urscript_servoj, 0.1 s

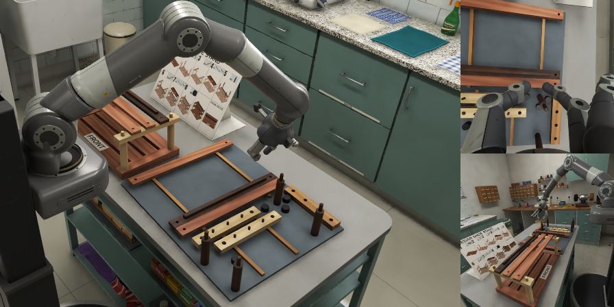R joints 29 49 8 84 5 63 -53, 667 -152 198, 11 38 -92, 99 -5 9, 21, tips 0 -25 175, 30 120 161, 0 20 178, -30 120 161. Torso joints 873. Base. Camera -329 -988 1131, 57 57 -59, 74 -67 8
servoj([0.5100, 0.8466, 0.1339, 1.4653, 0.0845, 1.0915, -0.9260])
rq_move(219)
set_thumb([0.000, -0.025, 0.175])
set_index([0.030, 0.120, 0.161])
set_middle([0.000, 0.020, 0.178])
set_ring([-0.030, 0.120, 0.161])
set_torso([0.873])
set_base([0.000, 0.000, 0.0000])

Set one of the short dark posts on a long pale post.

servoj([0.5624, 0.9534, 0.1345, 1.2931, 0.0497, 1.2042, -0.9919])
rq_move(216)
set_thumb([0.000, -0.025, 0.176])
set_index([0.030, 0.126, 0.157])
set_middle([0.000, 0.022, 0.178])
set_ring([-0.030, 0.126, 0.157])
set_base([0.000, 0.000, 0.0003])
